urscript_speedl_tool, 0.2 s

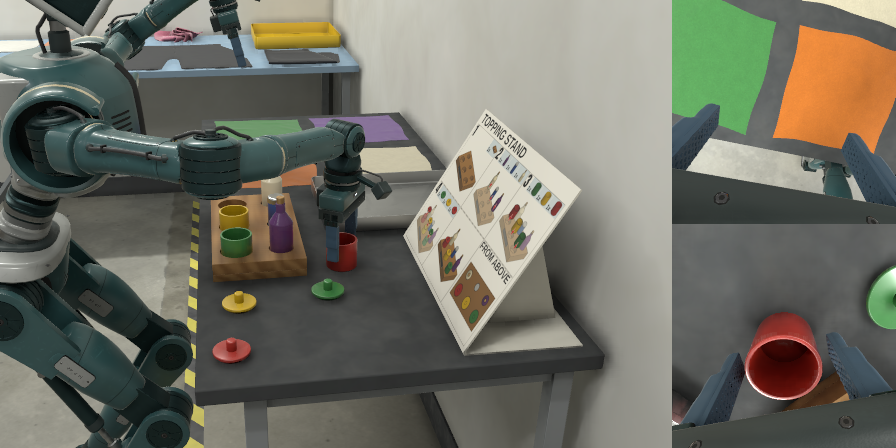R 15 605 1240, 0 100 2, -39 2 -92, 74. L -241 392 1891, 24 97 4, 16 0 -99, 110. Base. Camera 1448, 0 41 91, 100 -1 0

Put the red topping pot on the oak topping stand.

speedl(in_tool([0.000, 0.000, 0.000, 0.00, 0.00, 0.00]), a=5) # right
rq_move(166) # right
speedl(in_tool([0.000, 0.000, 0.000, 0.00, 0.00, 0.00]), a=5) # left
rq_move(0) # left
set_base([0.000, 0.000, 0.00])
